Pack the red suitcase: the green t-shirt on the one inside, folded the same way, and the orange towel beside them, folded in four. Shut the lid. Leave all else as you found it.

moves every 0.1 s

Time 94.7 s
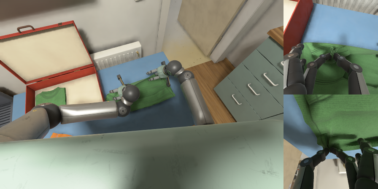C564 R535677374481585549407500464000t500487645i523577645m500505647r477578645e573630262 L478671338472581552588499548001t500515645i523423645m500497647r477423645e417612278 E495564

R501501496504500502500 L502508493502497501500
R501501497503500501500 L501507494502498502500
R501502497503500501500 L501506494
R501502497503500501500 L501505496502499501500
R502501498503500501500 L501506496502499501500
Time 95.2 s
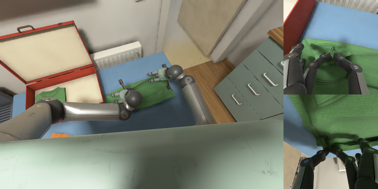C564 R536678373479582554407500464000t500487645i523577645m500505647r477578645e577631258 L479675336469578554586500551001t500515645i523423645m500497647r477423645e420610283 E495564

R501500498503500501500 L501505497502499501500
R500501498 L501504497502499501500
R500501498502500501500 L500503498
hold
L500500498
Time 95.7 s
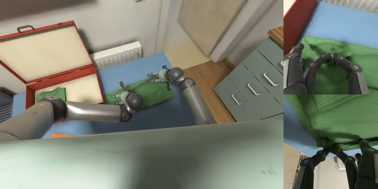C564 R536679373478580556407499464000t500487645i523577645m500505647r477578645e578631256 L479677335467577555586500552001t500515645i523423645m500497647r477423645e422610284 E495564

hold
hold
R500495500501500500500
R500492500 L500499498
R500491500502500500500 L501499497
R501491500502500501500
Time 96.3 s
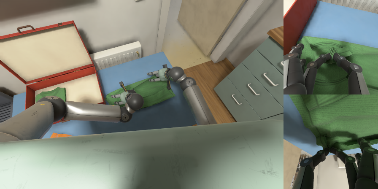C564 R536677373478579557407500464000t500487645i523577645m500505647r477578645e579631255 L479677335467577555586500552001t500515645i523423645m500497647r477423645e422610284 E495564

R501492500502500501500 L501499498
R501494500502500501500 L501499497
R501496498503500501500 L501500497
R502498496 L501500498
R504500493502500500500 L501500498
